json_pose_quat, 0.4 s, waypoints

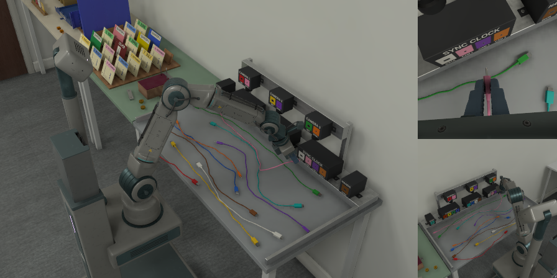R 622 -238 119, 47 -18 -86, -34 -94 1, 9. Base. Camera -366 -1210 1279, 41 67 -62, 84 -54 -2
{"arm": {"position": [0.622, -0.238, 0.119], "rotation": [0.050, 0.951, -0.168, 0.256], "gripper": 0.009}, "base": [0.000, 0.000, 0.000]}

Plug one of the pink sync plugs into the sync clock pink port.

{"arm": {"position": [0.642, -0.233, 0.082], "rotation": [0.001, 0.965, 0.004, 0.262], "gripper": 0.000}}
